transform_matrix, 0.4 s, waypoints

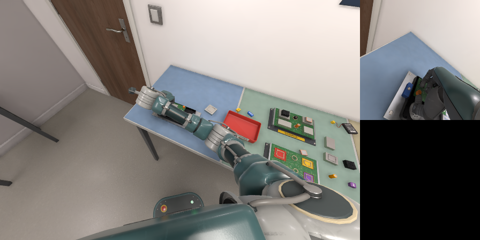R 588 -20 33, 7 -5 -100, 78 -61 8, 10, tips 17 29 106, 18 65 107, 6 43 74, -10 40 66, -22 39 60. Base. Head -11 57. Camera 123 -15 586, 54 -10 -84, -19 -98 0
matrix: 0.617 0.784 0.066 0.588 0.787 -0.615 -0.049 -0.020 0.002 0.083 -0.997 0.033; gripper: 0.010; thumb: 0.017 0.029 0.106; index: 0.018 0.065 0.107; middle: 0.006 0.043 0.074; ring: -0.010 0.040 0.066; little: -0.022 0.039 0.060
base: 0.000 0.000 0.000
head: -0.191 0.986

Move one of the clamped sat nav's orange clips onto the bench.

matrix: 0.617 0.784 0.064 0.589 0.787 -0.615 -0.049 -0.021 0.001 0.081 -0.997 0.026; middle: 0.006 0.043 0.075; little: -0.021 0.039 0.060
base: 0.000 0.001 -0.001
